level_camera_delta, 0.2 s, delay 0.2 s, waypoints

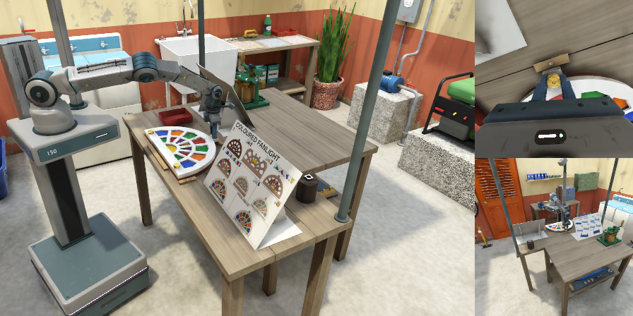R -94 819 1528, 0 100 -1, 28 -1 -96, 26. Base. Camera 870, 1 53 85, 100 -3 0

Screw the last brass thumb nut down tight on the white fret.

R500500500500515500488
